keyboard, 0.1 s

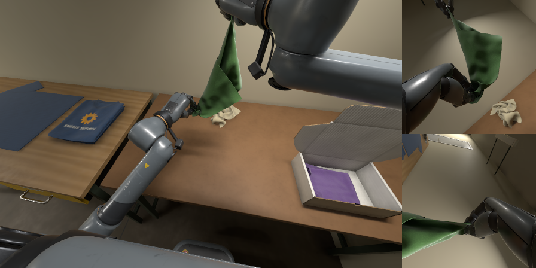R 78 74 447, 13 37 92, -81 -49 31, 0, tips 15 41 124, 24 52 126, 6 50 126, -13 47 121. L -31 353 442, 39 65 66, -32 76 -56, 0, tips 16 -38 124, 24 -51 125, 6 -51 125, -13 -47 121. Base. Head 9 49. Camera 625, 0 75 66, 100 0 0

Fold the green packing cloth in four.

L> d1
